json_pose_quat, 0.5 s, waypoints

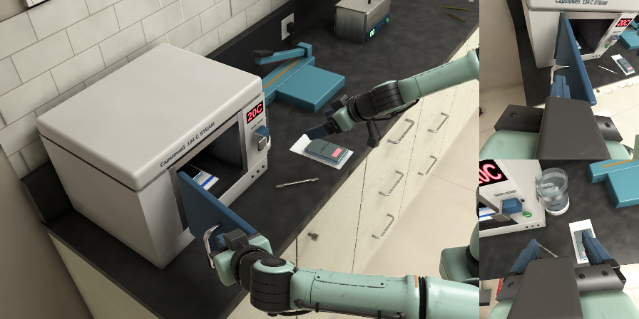R 331 -441 1075, 60 -46 -66, -61 -79 0, 87. L 568 -1 1153, 40 -77 -50, -89 -46 0, 0. Camera 477 570 1871, 6 -74 -67, -100 -1 -8
{"right": {"position": [0.331, -0.441, 1.075], "rotation": [0.132, 0.861, -0.293, 0.394], "gripper": 0.087}, "left": {"position": [0.568, -0.001, 1.153], "rotation": [0.258, 0.741, -0.451, 0.426], "gripper": 0.000}}

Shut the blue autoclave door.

{"right": {"position": [0.320, -0.452, 1.077], "rotation": [0.133, 0.861, -0.294, 0.392]}, "left": {"position": [0.567, -0.002, 1.153]}}
